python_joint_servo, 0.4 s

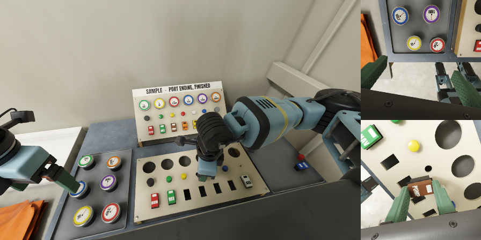R joints 95 40 -94 132 -99 87 22, 307 -134 985, 0 0 -100, 94 -34 0, 39. L joints 97 62 -66 139 105 -104 64, 286 250 1120, -1 0 -100, -24 -97 0, 110. Torso joints 502. Base. Head -11 44. Camera 115 -17 1432, 71 -14 -69, -20 -98 0
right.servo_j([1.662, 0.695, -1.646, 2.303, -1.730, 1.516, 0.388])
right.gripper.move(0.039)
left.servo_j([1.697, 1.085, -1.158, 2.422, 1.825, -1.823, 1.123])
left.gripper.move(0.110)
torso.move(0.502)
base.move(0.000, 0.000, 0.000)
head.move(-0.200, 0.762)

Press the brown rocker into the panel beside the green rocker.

right.servo_j([1.636, 0.482, -1.683, 2.310, -1.783, 1.516, 0.310])
right.gripper.move(0.025)
left.servo_j([1.699, 1.084, -1.157, 2.422, 1.826, -1.823, 1.125])
head.move(-0.200, 0.761)
